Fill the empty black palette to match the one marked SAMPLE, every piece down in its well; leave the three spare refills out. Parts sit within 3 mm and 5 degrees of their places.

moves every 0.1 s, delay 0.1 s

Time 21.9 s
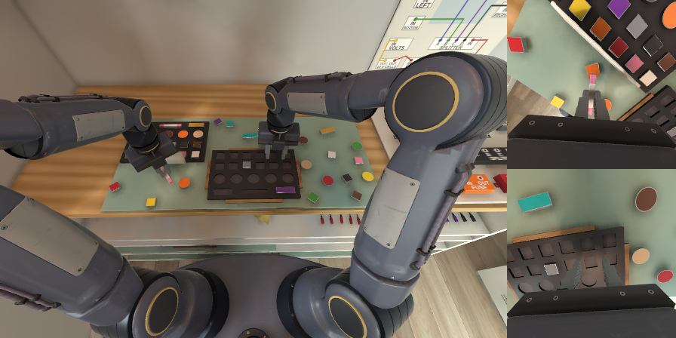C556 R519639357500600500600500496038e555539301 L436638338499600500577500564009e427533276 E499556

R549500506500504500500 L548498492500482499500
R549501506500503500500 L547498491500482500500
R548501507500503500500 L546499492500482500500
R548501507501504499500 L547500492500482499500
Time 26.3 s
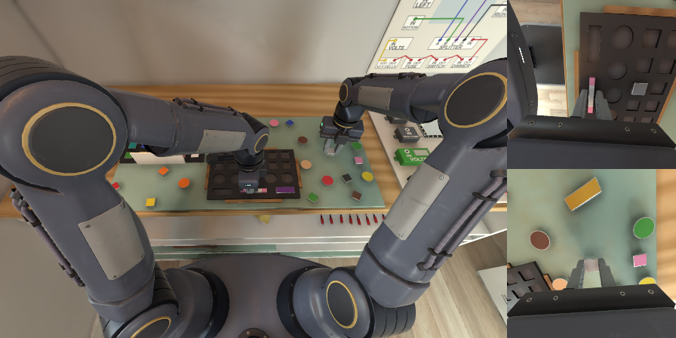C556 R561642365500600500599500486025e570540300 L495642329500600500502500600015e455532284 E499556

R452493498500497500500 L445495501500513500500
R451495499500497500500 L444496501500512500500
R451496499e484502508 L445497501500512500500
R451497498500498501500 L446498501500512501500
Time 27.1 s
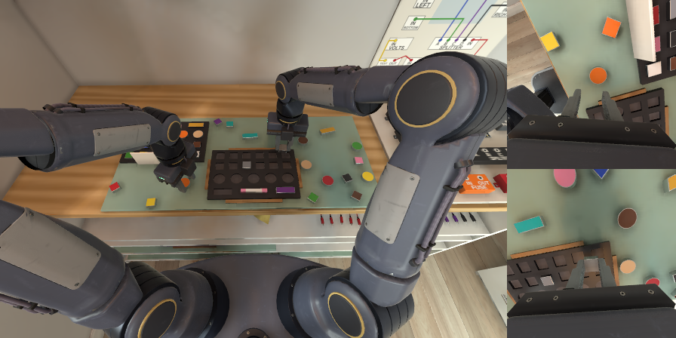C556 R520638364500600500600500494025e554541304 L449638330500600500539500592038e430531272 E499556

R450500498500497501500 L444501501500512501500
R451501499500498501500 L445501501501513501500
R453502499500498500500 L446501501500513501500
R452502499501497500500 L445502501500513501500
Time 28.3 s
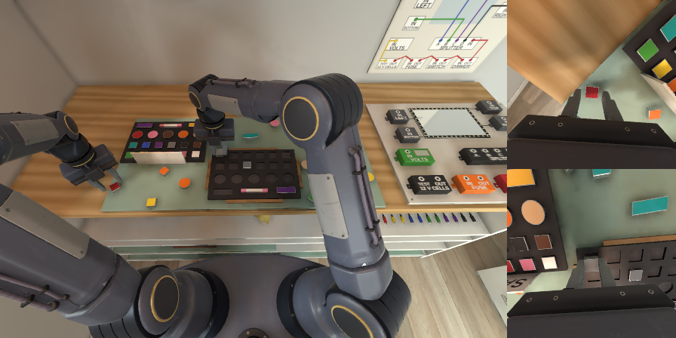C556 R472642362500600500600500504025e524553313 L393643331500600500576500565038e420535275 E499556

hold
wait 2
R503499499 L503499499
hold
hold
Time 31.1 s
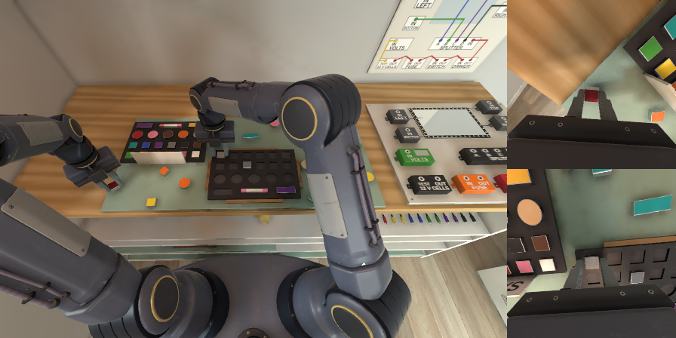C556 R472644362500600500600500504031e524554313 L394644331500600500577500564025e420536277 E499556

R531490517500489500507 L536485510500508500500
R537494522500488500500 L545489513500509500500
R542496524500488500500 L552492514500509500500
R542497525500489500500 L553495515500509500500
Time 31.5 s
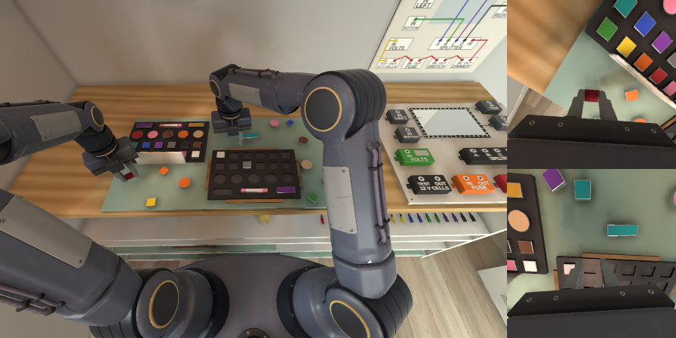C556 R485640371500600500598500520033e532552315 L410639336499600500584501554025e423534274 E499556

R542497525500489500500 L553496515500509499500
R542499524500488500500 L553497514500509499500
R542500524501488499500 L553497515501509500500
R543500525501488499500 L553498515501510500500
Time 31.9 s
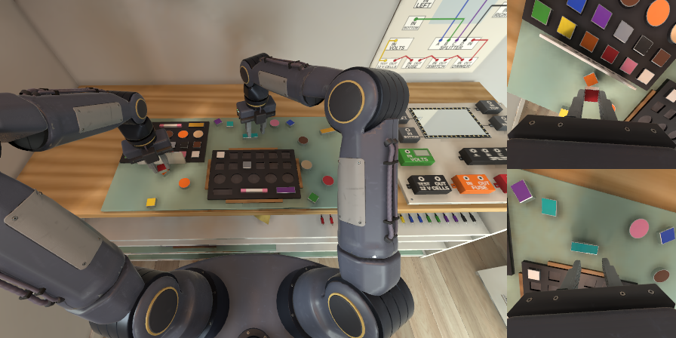C556 R503639382500600500593501537038e542554320 L433638343500600500591500542025e427534278 E499556

R542500525500489500500 L552499515500510499500
R542502525500489500500 L553499515500509499500
R541503524500488500500 L554500515500509500500
R538503521500488500500 L553501515500509500500
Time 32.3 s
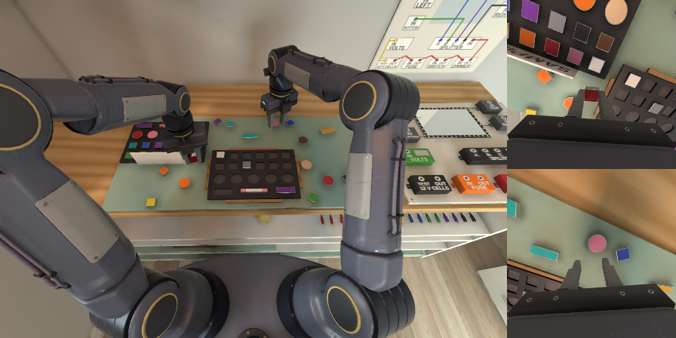C556 R521640394500600500585500553038e551559324 L456637351500600500596500529025e434535287 E499556

R531505518501490500500 L553502515500509500500
R521507512501492500500 L552502515501509499500
R510505506500495499500 L549504514501509499500
R504501502500498499500 L546506513500509500500
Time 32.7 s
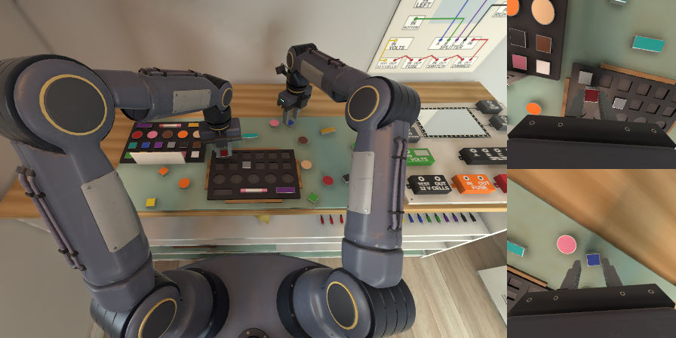C556 R532643401499600500577500564038e556565328 L479638358500600500599500515025e445539297 E499556

L538507510500508500500
L525507507501507499500
R499499498 L513506504
L504503501
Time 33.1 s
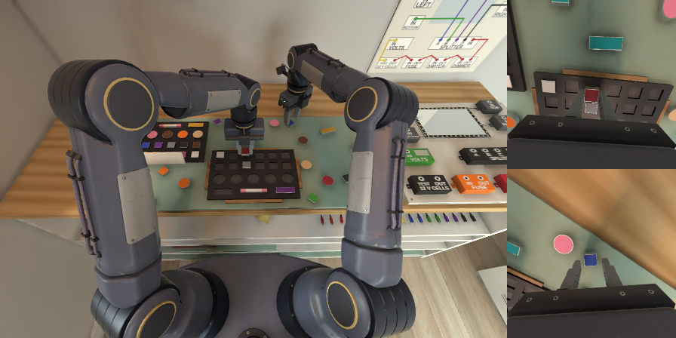C556 R533643401500600500576500565038e556566329 L493642363500600500600500504025e455544305 E499556

L501500499500501500500
hold
hold
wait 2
R498499499 L498500499
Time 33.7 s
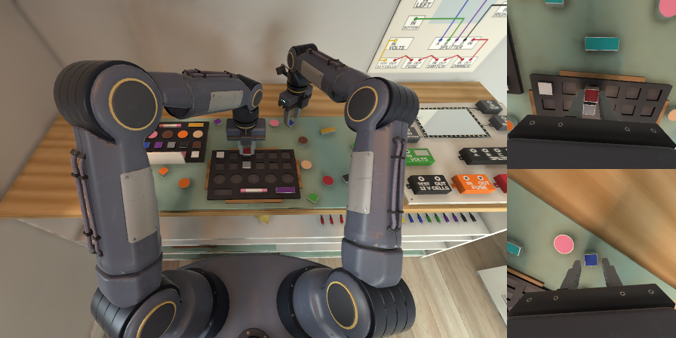C556 R533643401500600500576500565038e556566328 L494642363500600500600500503025e456545306 E499556

hold
hold
hold
R500504499 L499503499
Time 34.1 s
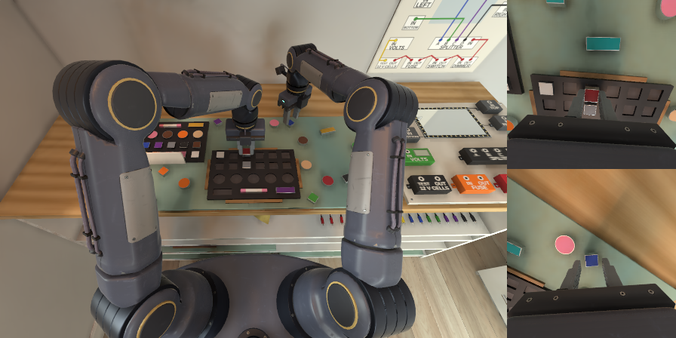C556 R532643401500600500576500565038e556566329 L493643363500600500600500503025e455545306 E499556

R500509499 L499506499
R500510499 L500507499
R500508499 L500505499
R500505499 L500504499
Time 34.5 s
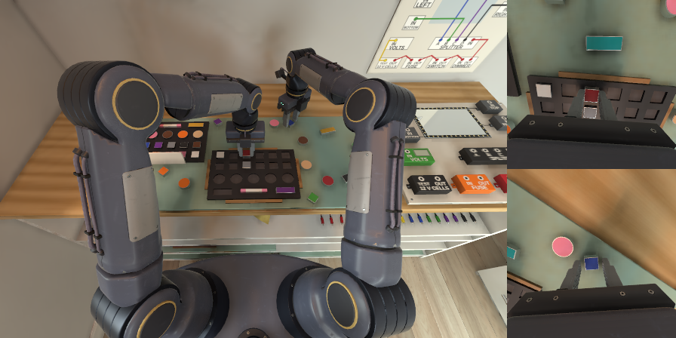C556 R532646401500600500576500565038e556567329 L493645363500600500600500503025e456545307 E499556

L500503499
L500502499
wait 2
R499499499500500500480 L499500499500500500510
L499500499500500500506
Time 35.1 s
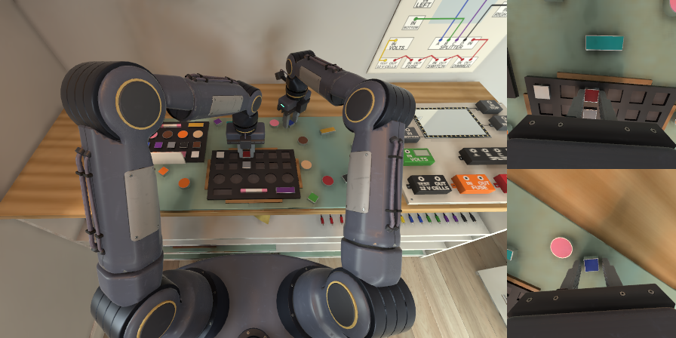C556 R532648401500600500576500565038e556567329 L493646363500600500600500503025e456546307 E499556

hold
hold
R500499499
hold
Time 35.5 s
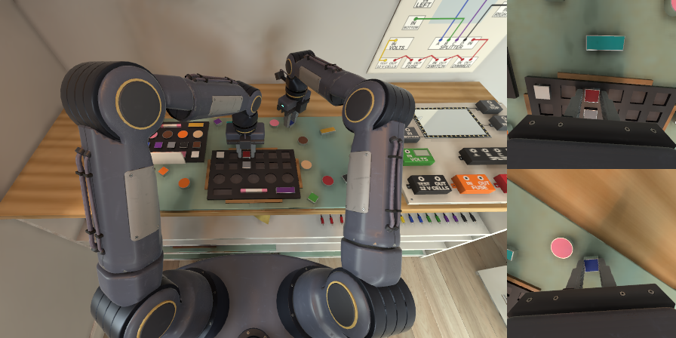C556 R532648401500600500576500565025e556567329 L493647363500600500600500503031e456546307 E499556

R500498499 L500498499
R500491499500500500504 L500492499
R499485498500501500500 L499485501500499500500
R497484491501505500500 L493485510500494500500
R494486482500509500500 L485489520500488500505
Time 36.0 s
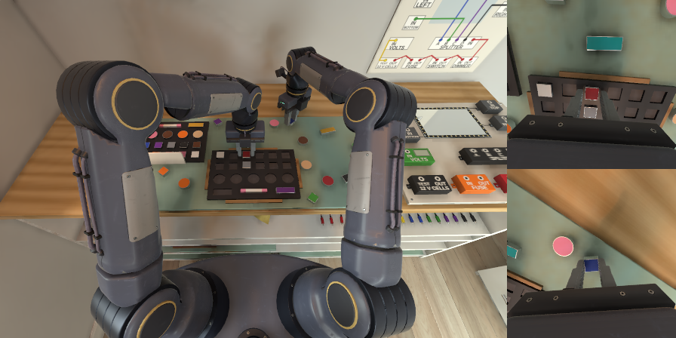C556 R532644401500600500576500564025e556566329 L493643363500600500600500504031e456545306 E499556

R491489474500511500500 L478493529500486500500
R488492469500512500500 L475495535501486500500
R488494467500512500500 L474498536501486500500
R488496466499512500500 L472499537500486500500
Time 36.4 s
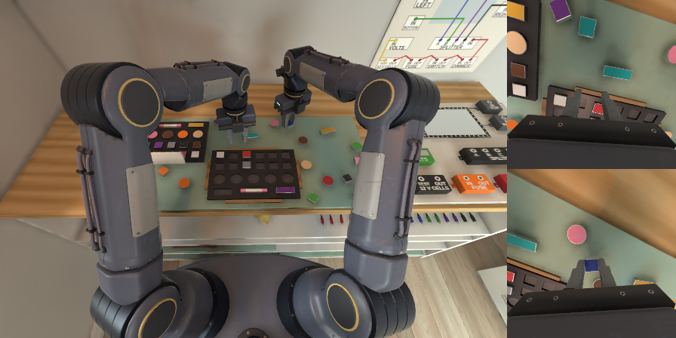C556 R529640391500600501586500552025e556556322 L485640375500600500597500523036e454548310 E499556

R488497466499512500500 L473500536500486500500
R487498466500511500500 L474501536501486500500
R487499466500511500500 L475502534501486500500
R488500467500512500500 L478504530500487500500
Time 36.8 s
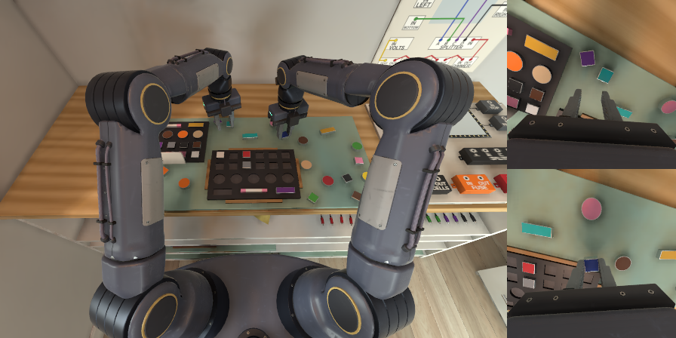C556 R524639377500600501593500536025e556547313 L472640391500600500590500543036e453557319 E499556

R488500466500512501500e501488485 L483506522500489500500
R488501466499512501500 L490506514501492500500
R489503469499511500500 L496502506501496500500
R490505472500511500500
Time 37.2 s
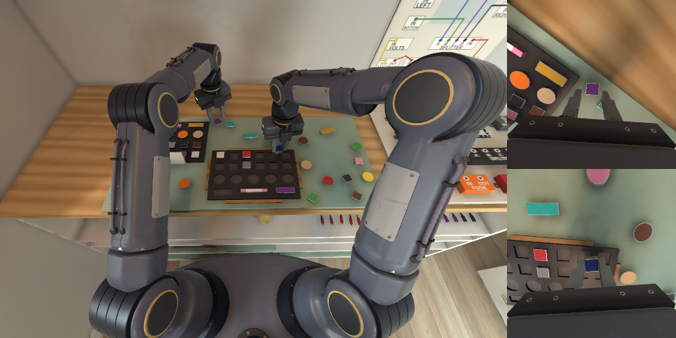C556 R519640362500600500598500518025e556542305 L465643401500600500582500557036e452566326 E499556

R493506480500509500500
R496506487500507500500
R498504494
hold
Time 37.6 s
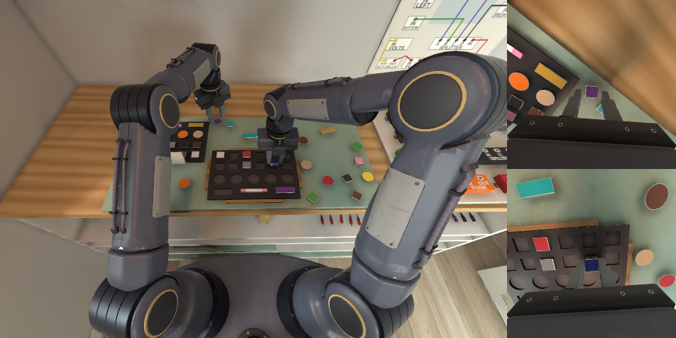C556 R516642353500600500600500504025e555539301 L465643402500600500581500558036e452567326 E499556

R500499499
hold
R500500499 L500500499
R500503499 L500504499
R500507500 L500508499
R500507500 L500510499
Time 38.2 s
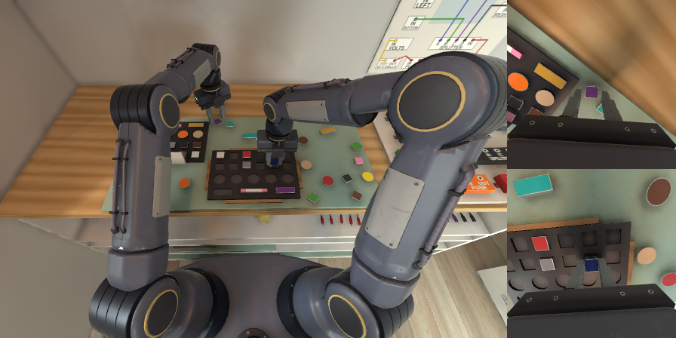C556 R516643353500600500600500504025e554539302 L465644402500600500581500558036e452567326 E499556

R500506499 L500509499
R500504499 L500505498
R500503499
hold
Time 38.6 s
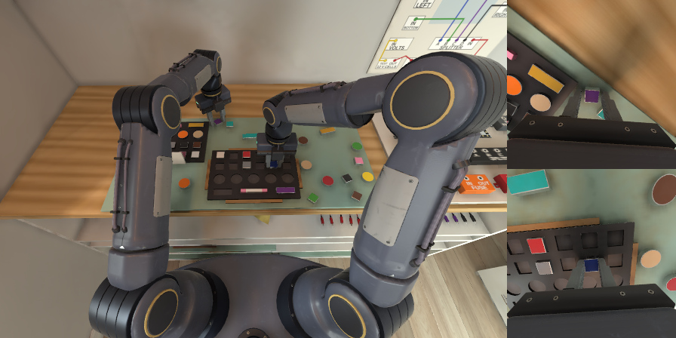C556 R516646353500600500600500504025e554540303 L465648402500600500581500558036e452568327 E499556

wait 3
R500500499500500500510 L500499499500500500482
R500500499500500500506
hold
hold
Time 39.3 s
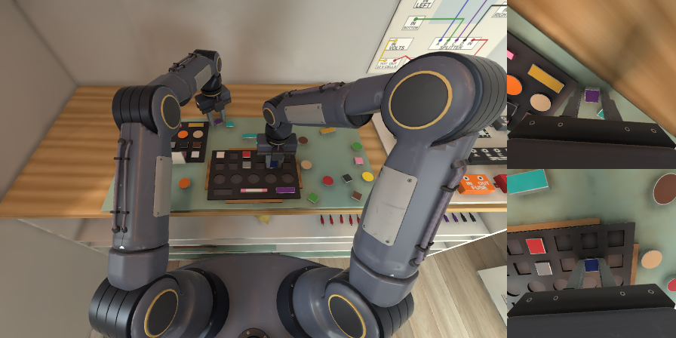C556 R516647353500600500600500504025e553540303 L465647402500600500581500558034e452568327 E499556

hold
hold
R500498499 L500498499
R500492499 L500492499
R502486499 L502485498500500500504
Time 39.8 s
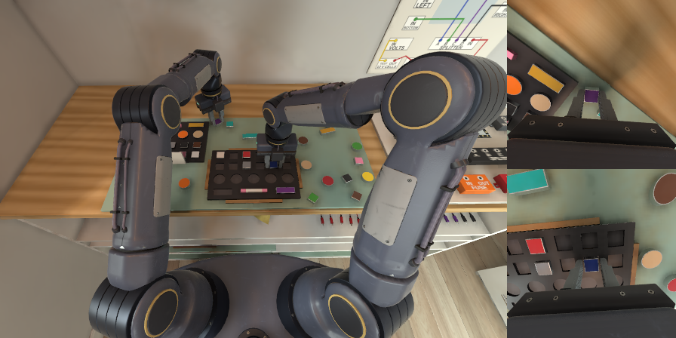C556 R516647353500600500600500504031e553540303 L465647402500600500581500558025e452568327 E499556

R514485495 L509483489500505500500
R528488489500500500517 L516484478500510500500
R540492485 L524487468500511500500
R547496483 L529491462500512500500
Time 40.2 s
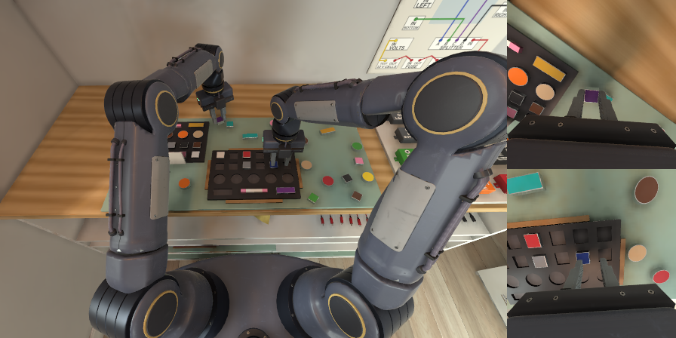C556 R522641351500600500600500504031e559537298 L468641397500600500585500552025e453562323 E499556

R550499482 L531495460500512500500
R549500482 L530497460500512500500
R546501483 L530498460500512500500
R541503485 L530499460499512500500
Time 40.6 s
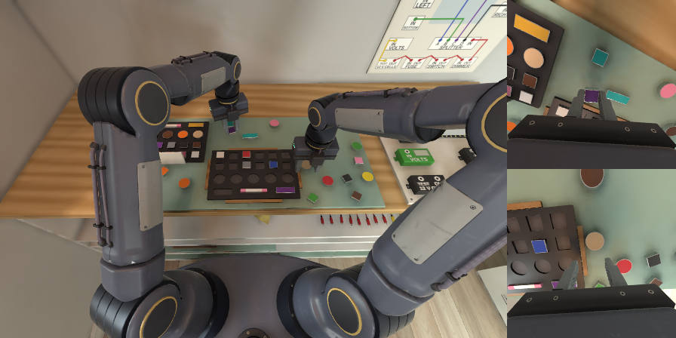C556 R543641344499600500600501504048e570534287 L482639381500600501593500536025e455551313 E499556

R530506489 L530500460499511500500
R518506493 L530502460500511500500
R508504495 L529504462500512500500
L525505466500512500500
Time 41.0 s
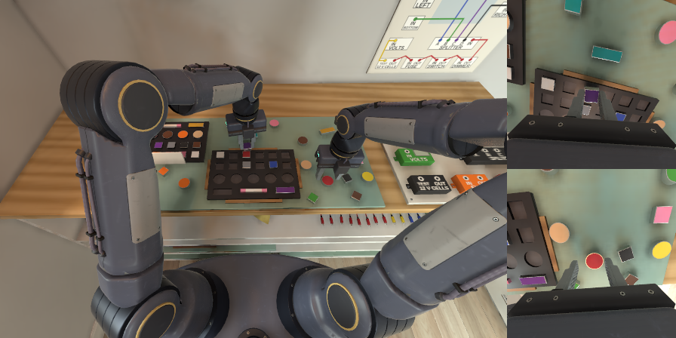C556 R556643340499600500600501504048e574534282 L495639364500600500598500519025e458544305 E499556

R500499500 L518506475500510500500
L511507484500507500500
L505505492
hold
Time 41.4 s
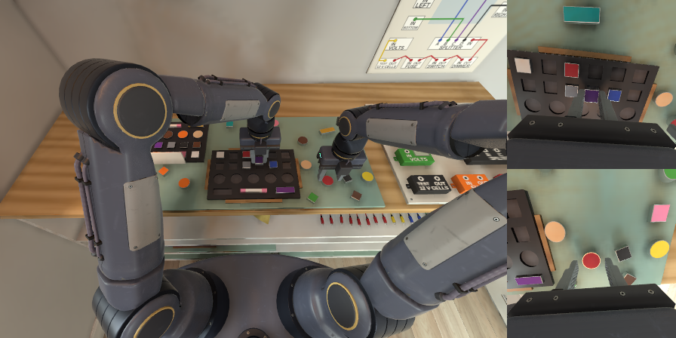C556 R557643340500600500600500504048e575534282 L504642354499600501600501504025e461542302 E499556

hold
R499504499 L500503499
R499509499 L500507499
R500510499 L499507500
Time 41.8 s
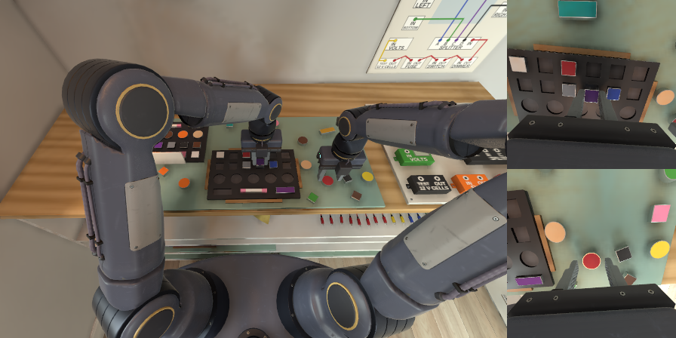C556 R557644340500600500600500504048e574534283 L505643353500600500600500504025e461543303 E499556

R500508499 L499505500
R499504499 L499504499
R499501498 L499503499
L499502499
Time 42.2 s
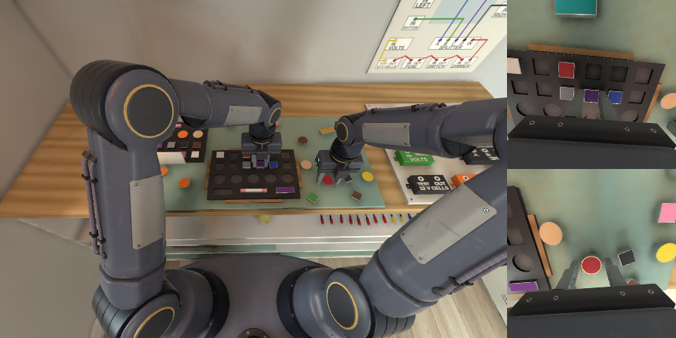C556 R557648340500600500600500504048e574535285 L505646353500600500600500504025e462544304 E499556

hold
hold
R500499500500501500480 L500500499500500500510
L500500499500500500506
hold
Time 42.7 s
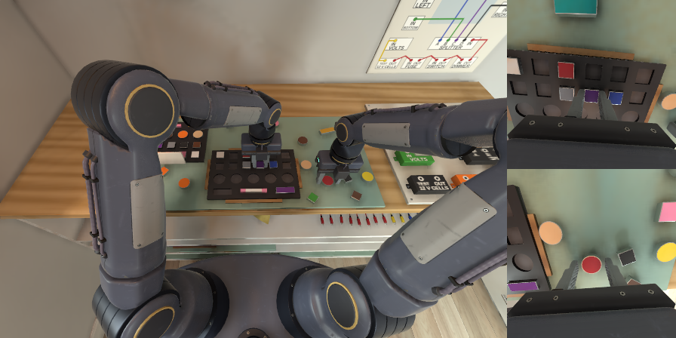C556 R557648340500600500600500503048e574535285 L505647353500600500600500504025e462544304 E499556

R499500499
hold
hold
hold
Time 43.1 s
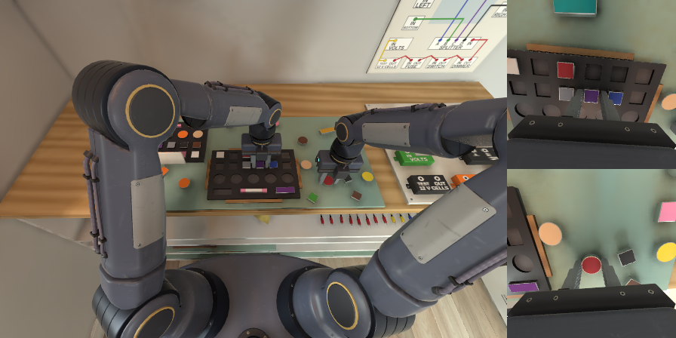C556 R557648340500600500600500503034e574535285 L505647353500600500600500504031e462544304 E499556

hold
R499495499 L499495499
R499488499 L499489499
R492483499 L498481502500503500500
R480482501 L495474508500507500500
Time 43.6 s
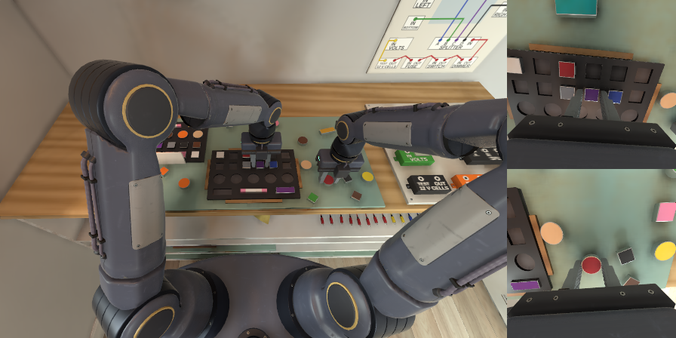C556 R557646339500600500600500503034e574534284 L505645353500600500600500504031e462543303 E499556

R467486503 L491471517500509500517
R455491504 L486472527500510500500
R450497503 L483475533500510500500
R452501503 L482481534500510500500
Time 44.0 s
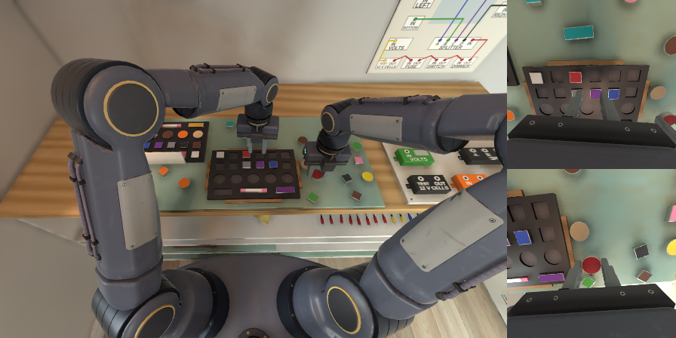C556 R544640341500600500600500503034e571533284 L501633360500600500600500491031e458543303 E499556

R462505503 L485487529500509500500
R475507502 L489494520500506500500
R486506500 L493497512500504500500
hold
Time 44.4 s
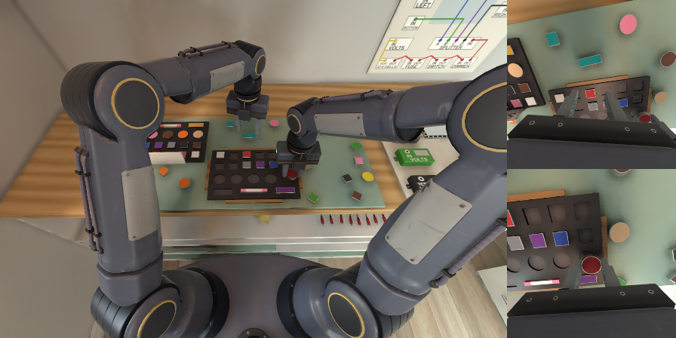C556 R528642342500600500600500503034e563535291 L495627373500600500598500479048e456546308 E499556

hold
hold
hold
R500503499
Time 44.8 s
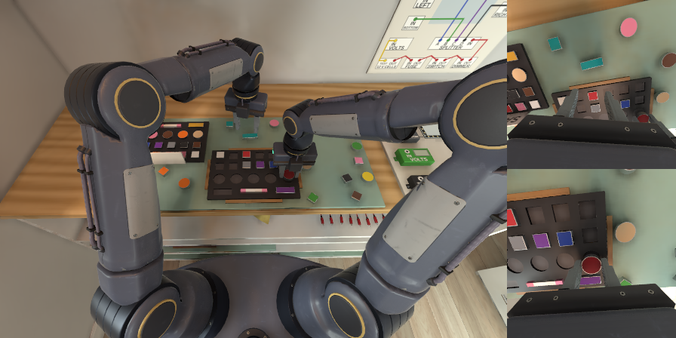C556 R526643342500600500600500503034e563535292 L494627374500600500597500477048e455547309 E499556

R500507499
R500508500
R500506500
R500504499
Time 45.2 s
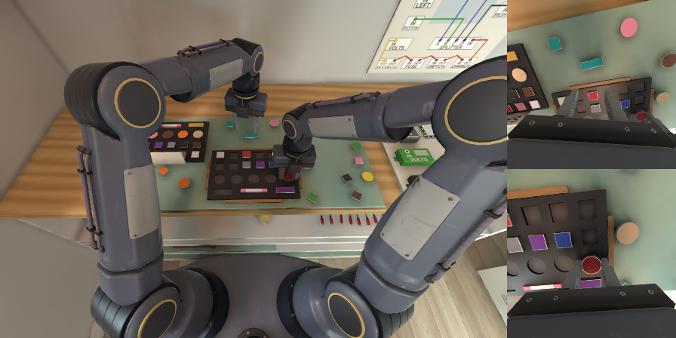C556 R526645342500600500600500503034e562535293 L494627374500600500597500477048e455547309 E499556

R500503499
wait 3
R499500499500500500510
R499500499500500500507
hold
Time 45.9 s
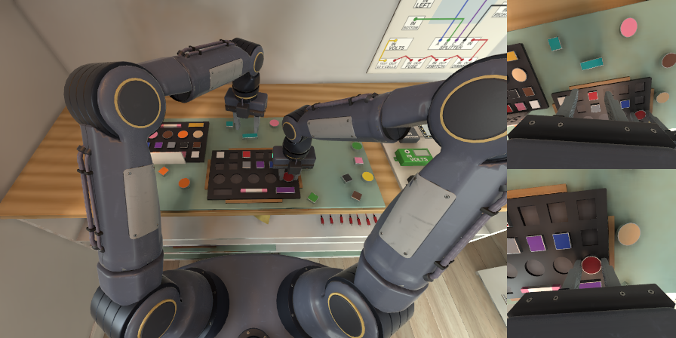C556 R526647342500600500600500503034e561536294 L494627374500600500597500477048e455547309 E499556

hold
hold
R500499499
R500495499 L505499500
